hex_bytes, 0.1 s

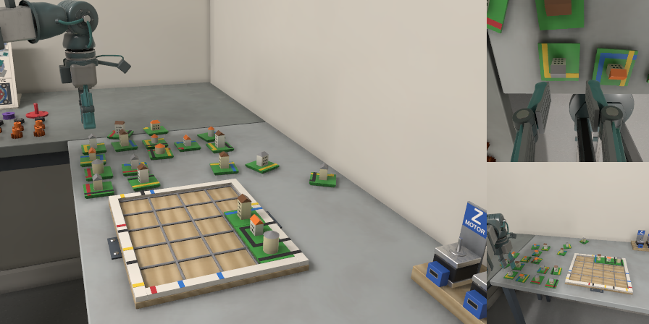R -353 322 1029, 0 100 0, 41 0 -91, 36. Base. Camera 404, 1 38 93, 100 -2 0

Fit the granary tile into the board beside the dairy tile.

7FB7F48117F380180B9FE800800800
